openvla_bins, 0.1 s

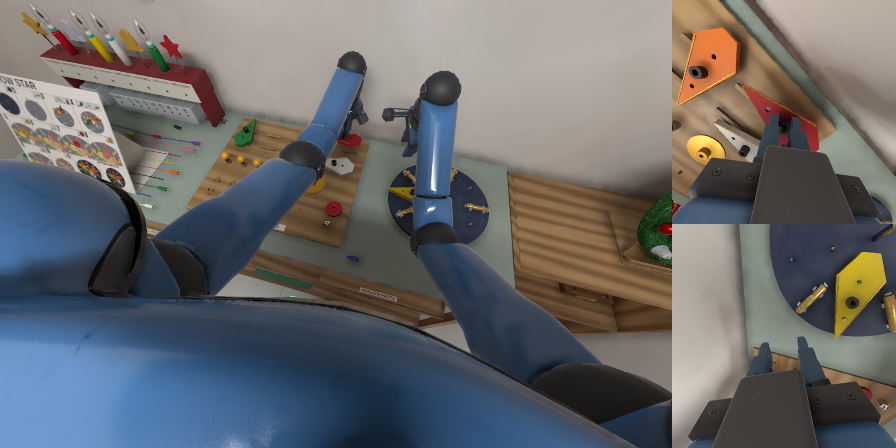R 215 -235 708, 0 18 98, 4 98 -18, 38. L 23 -321 823, -8 40 91, 94 -27 20, 16. Base. Camera 661, 0 -45 -89

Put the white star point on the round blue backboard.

123 128 128 127 128 128 104 122 122 120 127 129 130 0 128 128 128
